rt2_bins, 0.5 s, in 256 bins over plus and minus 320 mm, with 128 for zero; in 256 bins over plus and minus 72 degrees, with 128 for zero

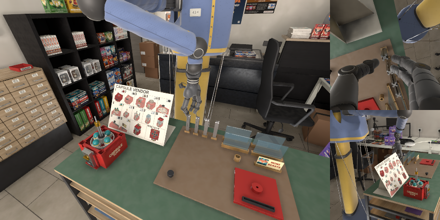R 514 -92 164, -2 0 -100, -72 70 2, 29, tips 0 -27 176, 15 25 178, -15 25 178. Base. Camera 1244 -208 650, -84 -4 -55, -3 100 -2

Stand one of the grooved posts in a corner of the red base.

0 128 128 112 128 126 129 205 128 128 128 128 128 128 128 128 128 128 128 128
